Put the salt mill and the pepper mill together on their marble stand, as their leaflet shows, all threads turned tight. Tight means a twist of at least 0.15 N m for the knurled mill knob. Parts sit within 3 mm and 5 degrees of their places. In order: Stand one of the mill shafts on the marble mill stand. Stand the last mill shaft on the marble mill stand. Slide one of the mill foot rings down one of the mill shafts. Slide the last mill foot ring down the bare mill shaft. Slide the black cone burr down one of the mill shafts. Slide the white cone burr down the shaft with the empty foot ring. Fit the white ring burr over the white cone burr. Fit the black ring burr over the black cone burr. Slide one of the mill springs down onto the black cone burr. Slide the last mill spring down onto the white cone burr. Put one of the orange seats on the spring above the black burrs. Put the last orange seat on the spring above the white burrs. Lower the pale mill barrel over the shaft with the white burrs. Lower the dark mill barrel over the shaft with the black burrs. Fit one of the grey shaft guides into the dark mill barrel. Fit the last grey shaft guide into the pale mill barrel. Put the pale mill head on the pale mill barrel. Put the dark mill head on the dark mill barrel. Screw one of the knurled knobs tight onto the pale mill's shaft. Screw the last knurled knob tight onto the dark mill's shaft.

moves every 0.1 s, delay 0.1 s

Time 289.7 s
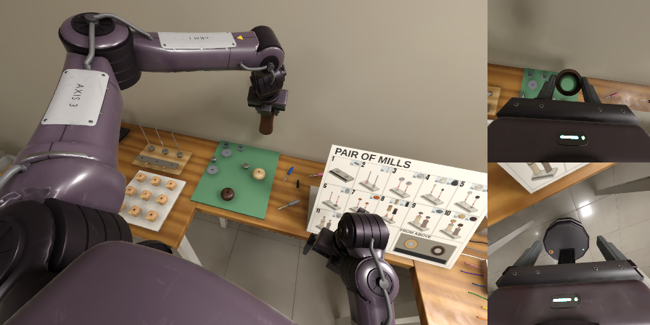C550 R556652288500600500583500445110e549629203 L523603397512583555598500480049e445534336 E533549

L512448486500494500500e521466491
L512450486500494500500e522461486
L510455487500495500500e522462484
L507464490500496501500e517473486
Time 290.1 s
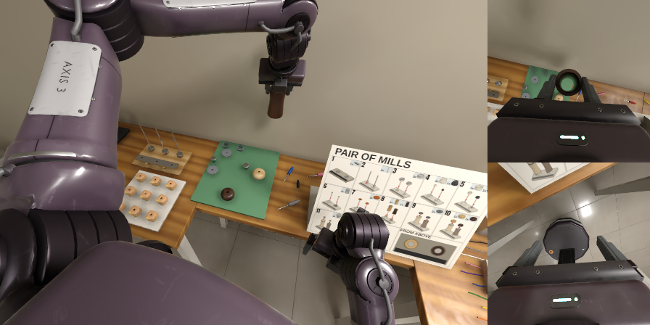C550 R555651288500600500583500445110e549629204 L527582392507583556599500488049e453518330 E533549

L505475493e514482490
L503486495500498500500e510488493
L502491497e507492495
hold
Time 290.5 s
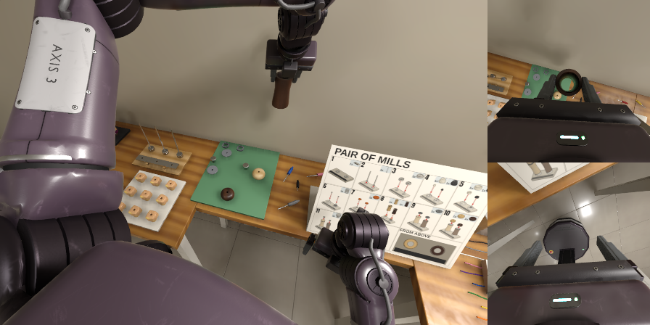C550 R555652288500600500583500445110e549629204 L529574390505583556600500491049e457512327 E533549

L500498498
hold
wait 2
B501497494
B504492485
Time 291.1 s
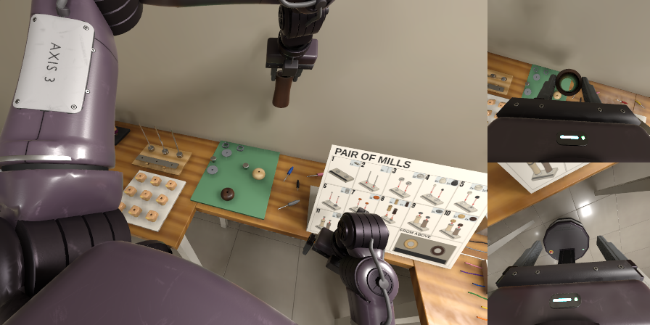C550 R556652288500600500583500445110e550629203 L529574390505583556600500491049e458511327 E533549

B506486474
B508480463
B510475453
B512470445
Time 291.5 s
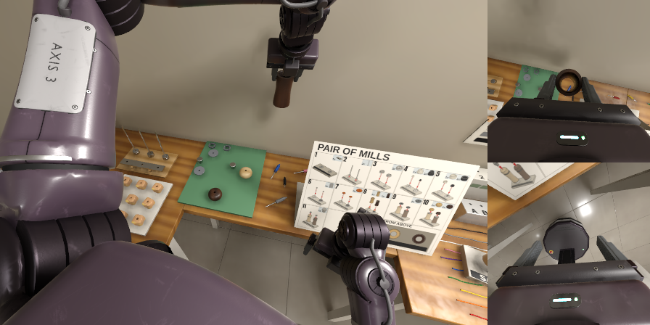C550 R556652288500600500583500445110e552629202 L530574390505583556600500491049e462511327 E533549

B513466438
B513464432
B514462427
B515459424
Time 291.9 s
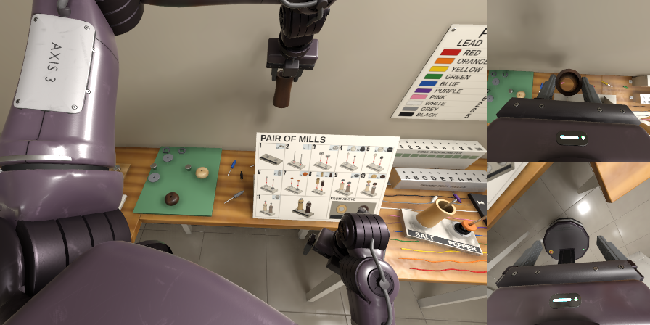C550 R556652288500600500583500445110e551629201 L529574390505583556600500491049e462511327 E533549

B515458423
B515459423
B515460425
B514462428
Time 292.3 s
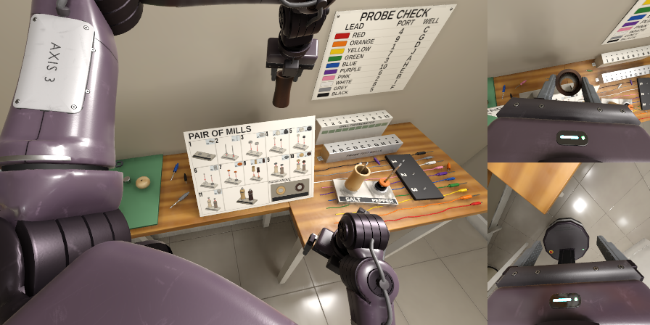C550 R555652288500600500583500445110e550629201 L529574390505583556600500491049e461511327 E533549

B513464433
B512468440
B511472448
B509477456
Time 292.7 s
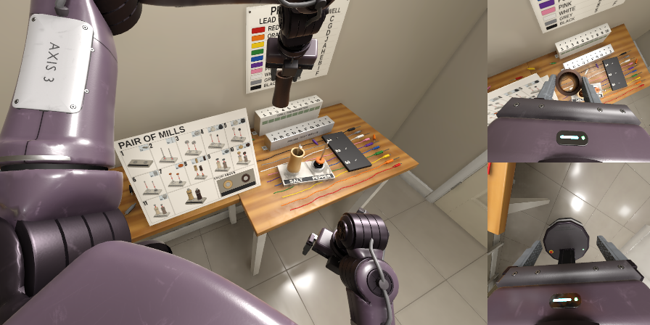C550 R555652288500600500583500445110e550629202 L529574390505583556600500491049e459511327 E533549

B508482465
B506487476
B503493487
hold
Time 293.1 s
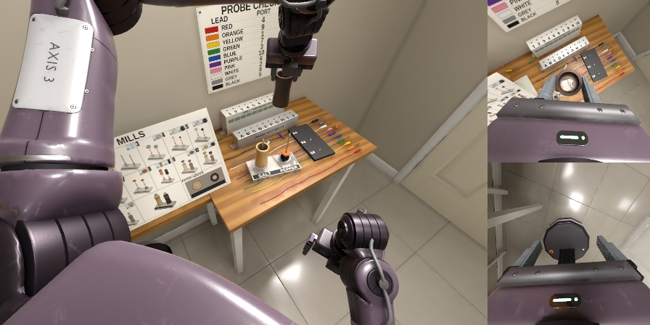C550 R555652288500600500583500445110e548629203 L529574390505583556600500491049e456511327 E533549

hold
hold
hold
hold
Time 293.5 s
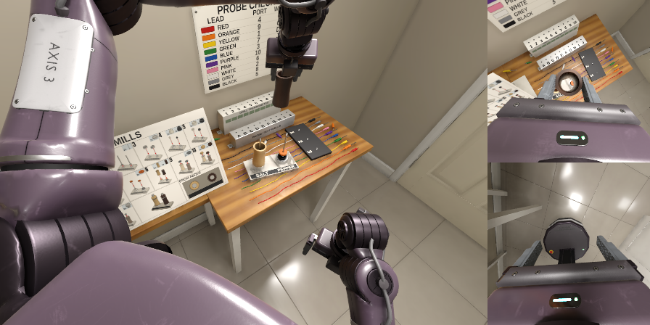C550 R556651288500600500583500445110e550629203 L529574390505583556600500491049e457511327 E533549

hold
hold
hold
hold
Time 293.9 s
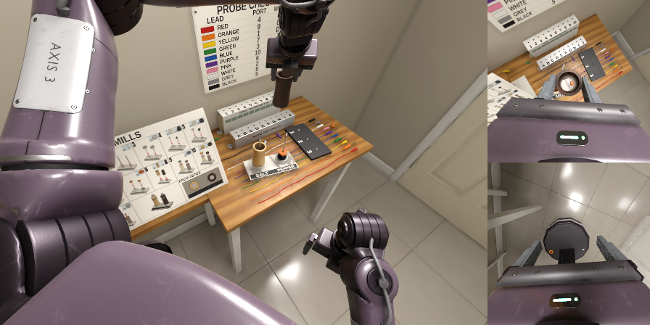C550 R555652288500600500583500445110e549629204 L529574390505583556600500491049e456511327 E533549

hold
L501505499500499500500
L503513499500497500500
L506523500500495500500
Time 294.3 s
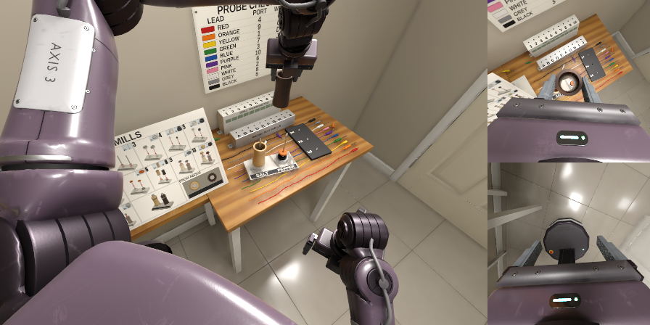C550 R556652288500600500583500445110e549629204 L529576391505583556600500492049e458513327 E533549

L508532501500493500500
L508540502500491500500
L509543501500490500500
L508537501501491500500
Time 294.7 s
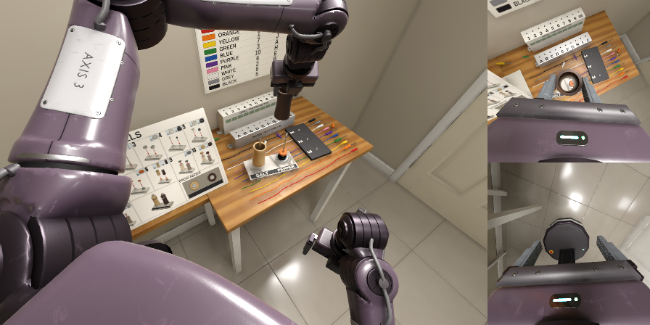C550 R555652288500600500583500445110e549629204 L533592392498583556600500504049e468520330 E533549

L506530500501493500500
L504522499500496500500
L502515499500497500500
L501508499
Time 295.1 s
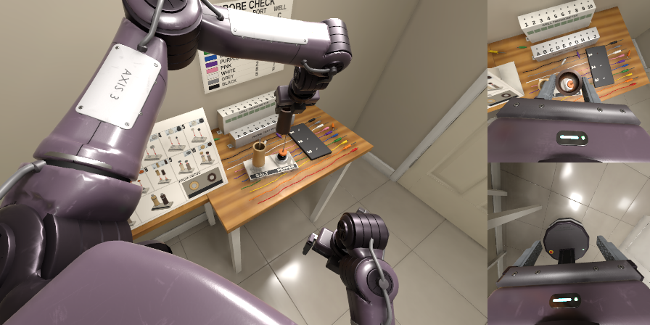C550 R555652288500600500583500445110e549629203 L535604392492583555599500514049e474526332 E533549

L500504498e507501499
hold
L500499499500500500500
hold
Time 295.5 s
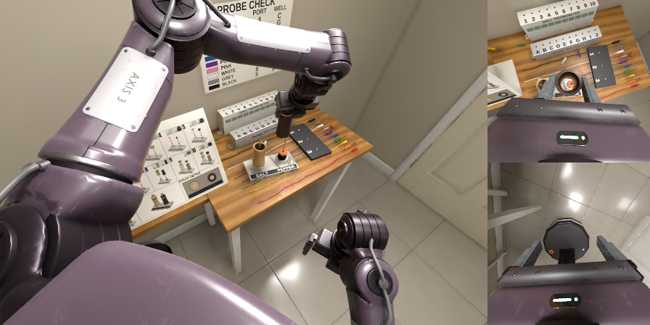C550 R555652288500600500583500445110e549629203 L535607392492583555599500515049e475526331 E533549

hold
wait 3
L499499498
hold
hold
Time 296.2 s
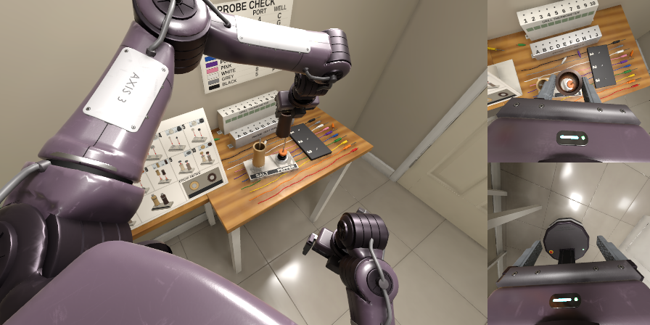C550 R555652288500600500583500445110e549629203 L535607393492583555599500515049e475526331 E533549

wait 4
L504501502
L509504505
L510510505
L509516503
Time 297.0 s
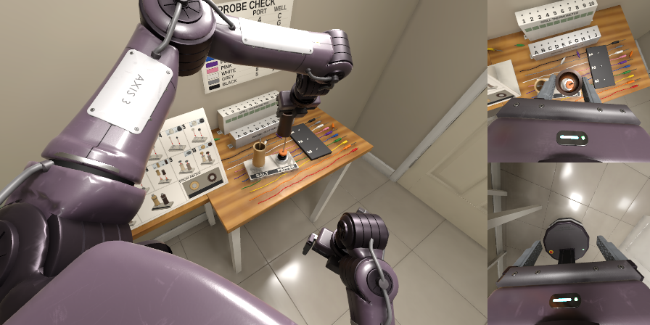C550 R555652288500600500583500445110e549629203 L538608394492583555599500515049e479528331 E533549

L505525501
L501533500
L499538499e505527505
L499540498e505530505
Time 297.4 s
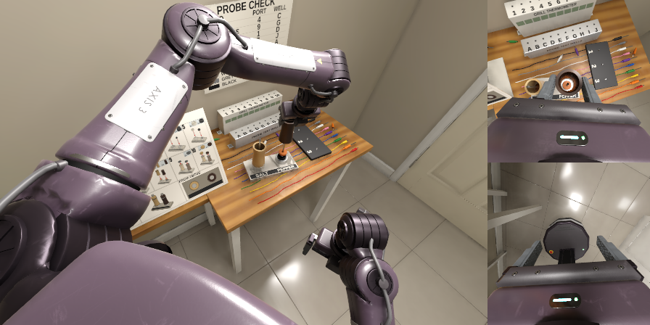C550 R555652288500600500583500445110e549629203 L540621396491583555599500515049e482537333 E533549

L499538498e505530504
L500533498e504527502
L499525498e505521501
L500517498e504514499
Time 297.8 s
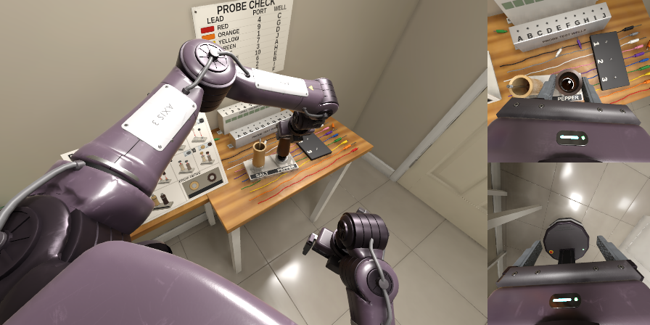C550 R555652288500600500583500445110e549629203 L540637395491583555599500515049e483548334 E533549

L500510499
L500505499500500500511
L500501498
hold
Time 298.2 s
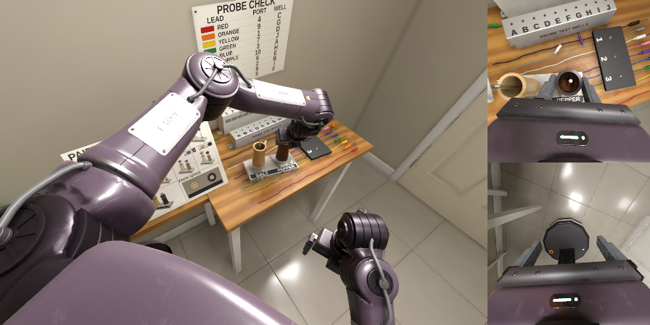C550 R555651288500600500583500445110e549629203 L540641395491583555599500515049e484550334 E533549

hold
hold
hold
hold
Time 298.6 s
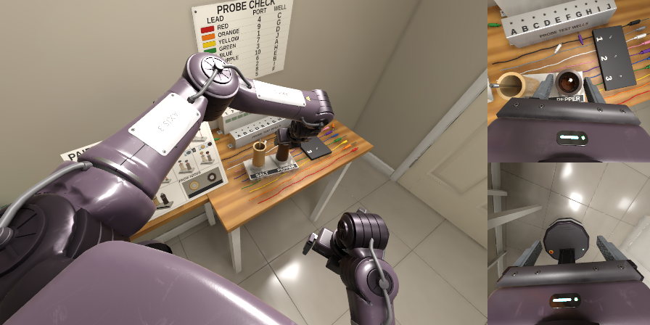C550 R555651288500600500583500445110e549629203 L540641395492583555599500515060e484550334 E533549

hold
L500493494
L501486489500500500494
L502477486
L503472486
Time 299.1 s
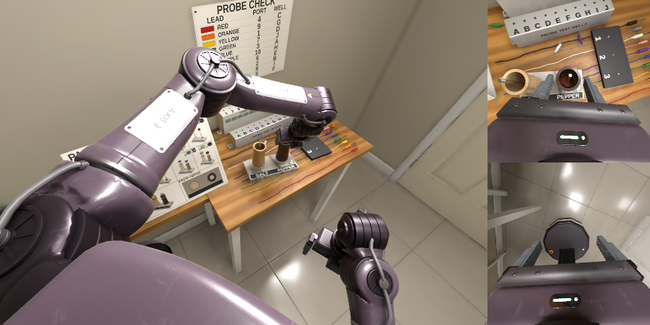C550 R555651288500600500583500445110e549629203 L540636391492583555599500515060e482546334 E533549

L505471497
L505473511
L504470525499499500500
L502467533
